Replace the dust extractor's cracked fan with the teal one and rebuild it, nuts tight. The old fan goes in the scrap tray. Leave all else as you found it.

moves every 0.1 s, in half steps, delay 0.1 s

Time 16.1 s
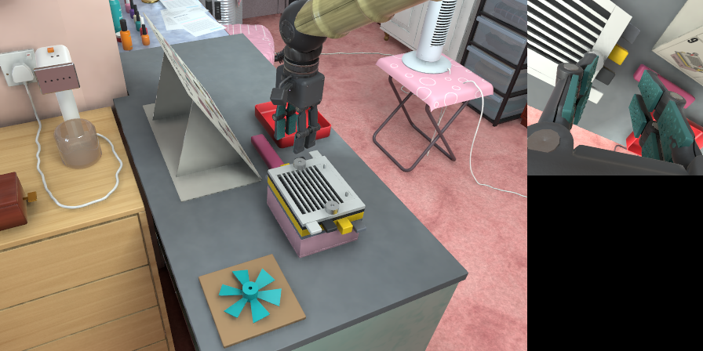C540 R520634439500600500447500585047e584516360

R511492471500548500500
R503498489500516498500
R500500500
hold
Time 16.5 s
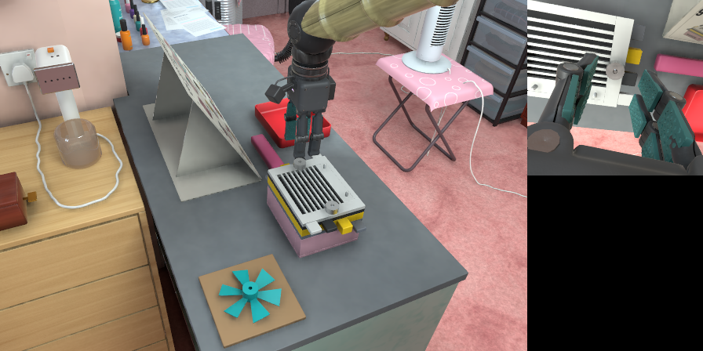C540 R522632433500600500476499597047e580514347

R500504500500498500491
R501522498500500500500
R502540500500500500489
R500544500
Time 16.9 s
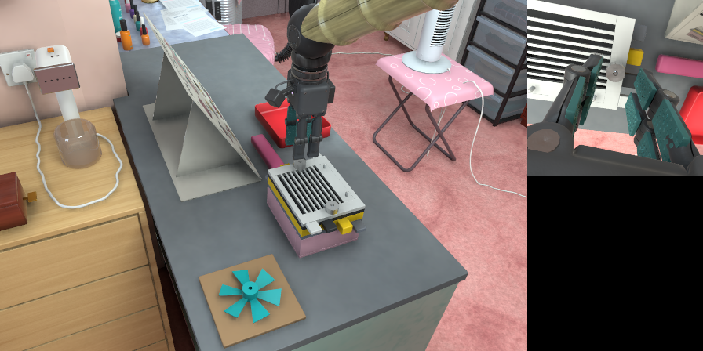C540 R522636433500600500476500597036e579514348

R500538500
R500530500
R500524500
R500514498
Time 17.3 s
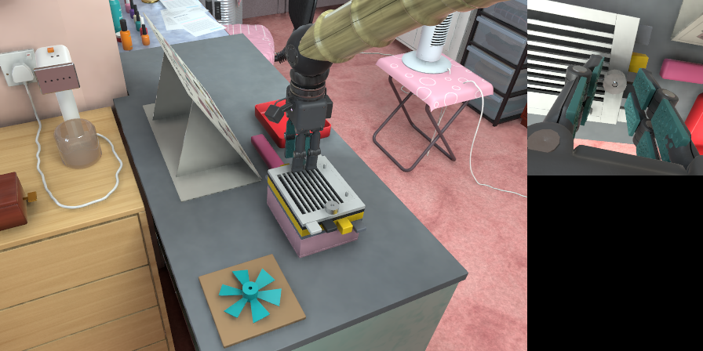C540 R522643434500600500475500597036e577517351

hold
hold
R500500500500500500464
hold
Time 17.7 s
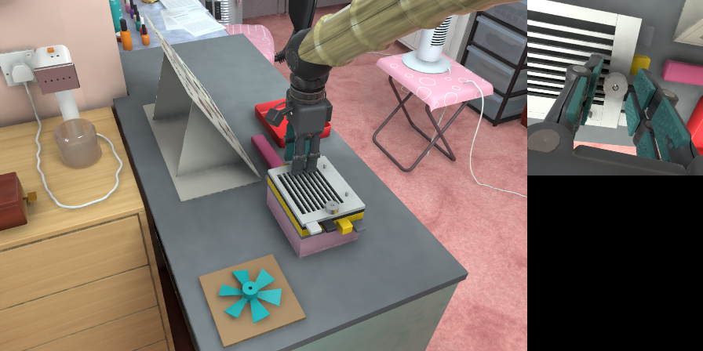C540 R522645434500600500475500597036e577518351

hold
hold
hold
hold
R500500500500452500500e533490533
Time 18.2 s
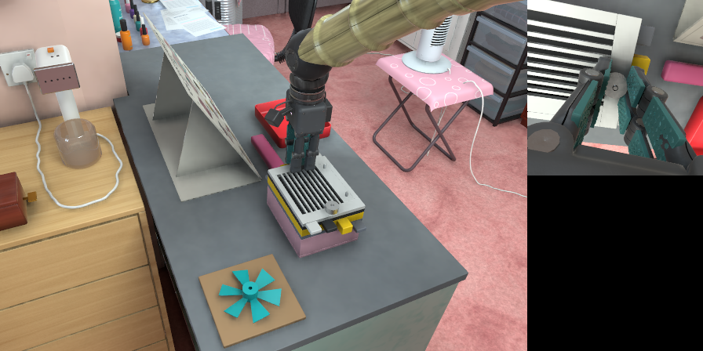C540 R522645434500600500475500597020e577518351

R500502500500402500500
R502502500500382500500
R502502500500380500500
R502502500498380500500
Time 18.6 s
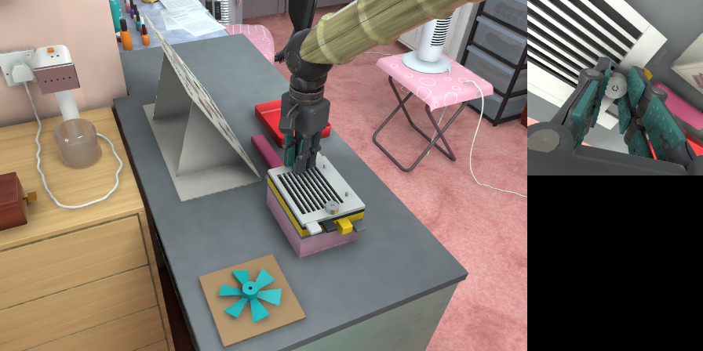C540 R522645434501600501426500567020e586515360

R502502500498380500500e577504580
R502502500498380500500
R502502500498382500500
R502502500498380500500
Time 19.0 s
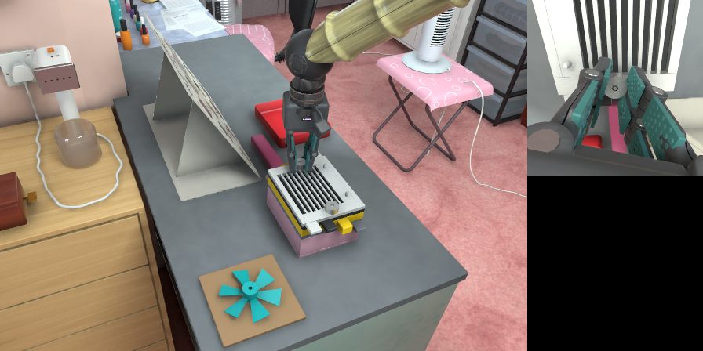C540 R522645434500600501401501485020e600516376

R502502500498380500500e566528579
R502502500498382500500
R502502500500382500500e561540574
R502502500500380500500
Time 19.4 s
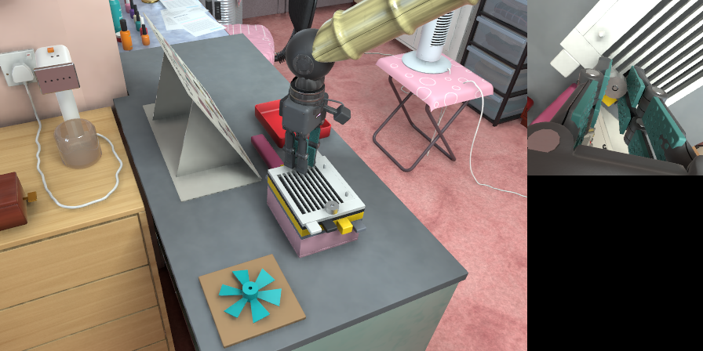C540 R522645434500600500450500414020e613521391

R502502500500380500500
R502502500500380500500
R502502500500382500500e543552560
R502502500500382500500
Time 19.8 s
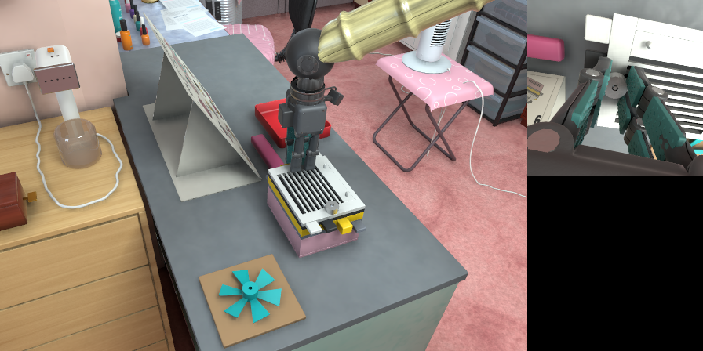C540 R522645434500600500525500403020e624529404

R502502500500384500500
R501502498500386500500
R500502498500388500500e529550542
R501502498500388500500
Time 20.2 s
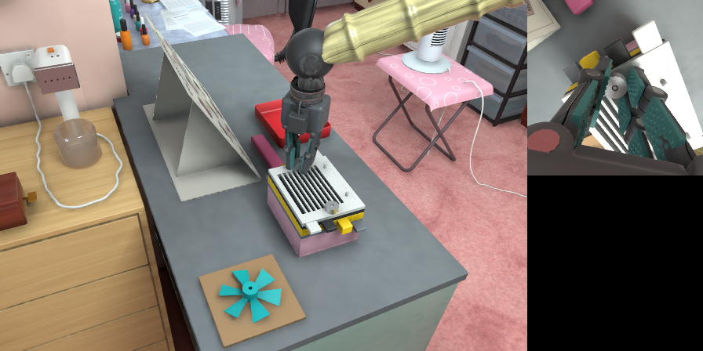C540 R522645434500600501594500467020e631539414

R501502498498390500500
R501502498498392500500e520546530
R501502498500392500500
R501502498500412500515
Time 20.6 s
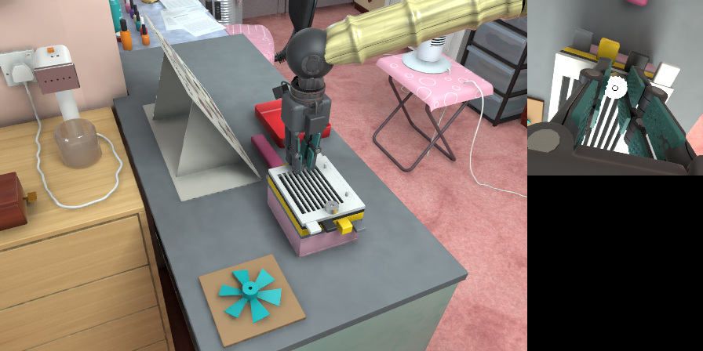C540 R522645434500600500588500547020e636549422

R501502498500454500500
hold
R500500500
R498500500500520500500e498500500
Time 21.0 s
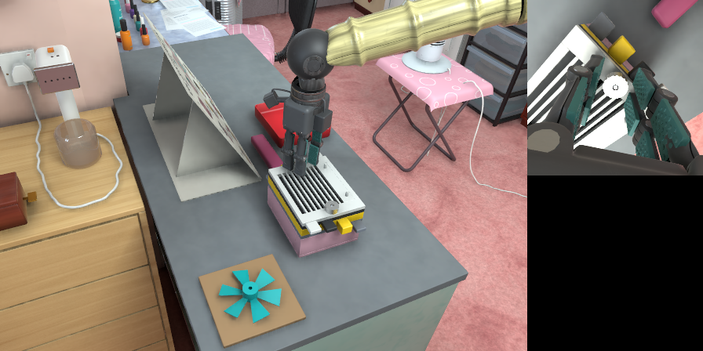C540 R522645434500600500563500578035e637553424

R500498500498562500500
R500498498498596500500
R499496496500608498500e481460474
R500496498500608498500
